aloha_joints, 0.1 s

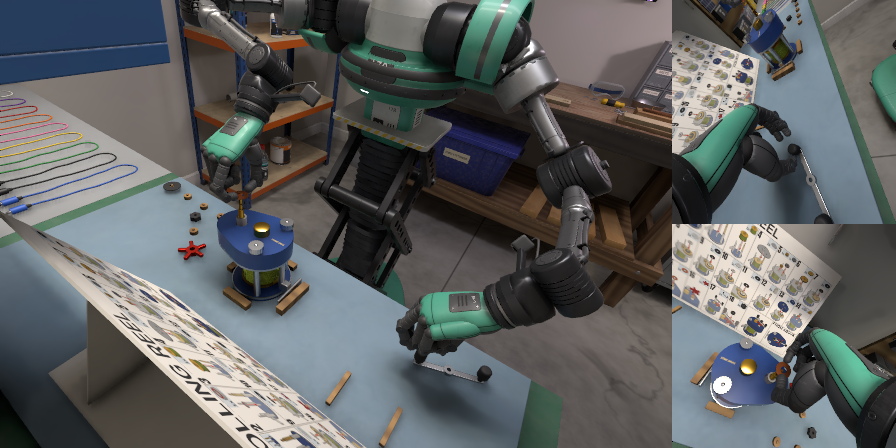R joints 95 34 -100 108 48 -67 89, 521 -20 187, 4 12 -99, 100 -1 4, 10, tips 18 29 107, 18 63 108, 7 43 69, -10 41 61, -21 40 55. L joints 26 50 -15 80 87 -79 -72, 485 350 70, 3 -1 -100, -33 94 -2, 32, tips 15 -23 124, 24 -70 125, 6 -70 125, -10 -40 66, -21 -39 60. Torso joints 292. Base. Camera 857 358 525, -70 -38 -60, -56 82 12
[0.448, 0.877, -0.265, 1.392, 1.523, -1.370, -1.261, 0.33, 0.015, -0.023, 0.124, 0.024, -0.070, 0.125, 0.006, -0.070, 0.125, -0.010, -0.040, 0.066, -0.021, -0.039, 0.060, 1.657, 0.594, -1.750, 1.885, 0.834, -1.174, 1.547, 0.10, 0.018, 0.029, 0.107, 0.018, 0.063, 0.108, 0.007, 0.043, 0.069, -0.010, 0.041, 0.061, -0.021, 0.040, 0.055, 0.292, 0.000, 0.000, 0.000]

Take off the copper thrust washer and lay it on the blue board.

[0.449, 0.877, -0.265, 1.392, 1.522, -1.371, -1.260, 0.33, 0.015, -0.023, 0.124, 0.024, -0.070, 0.125, 0.006, -0.071, 0.125, -0.010, -0.040, 0.065, -0.022, -0.039, 0.060, 1.661, 0.592, -1.748, 1.884, 0.839, -1.178, 1.538, 0.08, 0.018, 0.029, 0.106, 0.018, 0.061, 0.107, 0.007, 0.043, 0.069, -0.010, 0.041, 0.061, -0.021, 0.040, 0.055, 0.292, 0.000, 0.000, 0.000]
